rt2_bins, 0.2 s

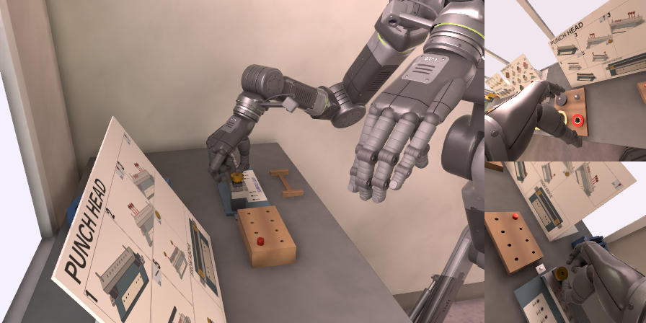R 376 -383 77, 0 -1 -100, 100 10 -1, 19, tips 9 23 107, 17 70 107, 7 44 74, -10 40 66, -21 39 59. L 414 25 258, 0 0 -100, -100 0 0, 96, tips 15 12 123, 21 -106 124, 4 -106 125, -13 -107 122, -28 -104 102. Base. Camera 810 283 462, -52 -75 -40, -82 58 -1

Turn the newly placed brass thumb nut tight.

0 115 135 129 128 127 132 209 128 128 128 128 128 128 128 128 128 128 128 128 128 128 128 126 128 129 128 128 128 0 128 128 128 128 128 128 128 128 128 128 128 128 128 128 128 128 128 128
